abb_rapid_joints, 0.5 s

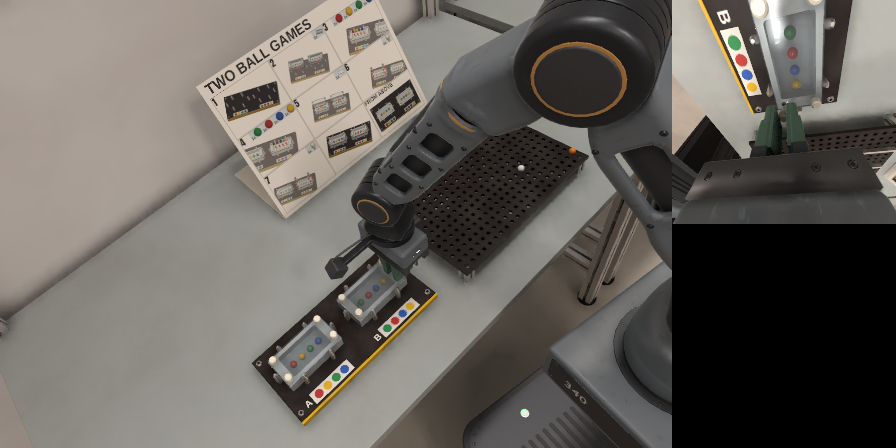R joints 62 30 118 -1 33 -71, 248 -351 36, -1 0 -100, 18 -98 0, 10. Torso joints 503. Base. Camera 459 50 751, -19 -59 -78, -83 52 -19
MoveAbsJ [61.7,29.6,117.7,-0.7,32.7,-71.2], vmax, fine, tool0;
g_MoveTo 10.2;
Set_torso [503.4];
Set_base [0.0,0.0,0.0];

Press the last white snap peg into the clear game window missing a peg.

MoveAbsJ [61.6,32.1,117.4,-0.7,30.5,-71.1], vmax, fine, tool0;
g_MoveTo 0.1;
Set_base [-0.1,-0.1,0.0];
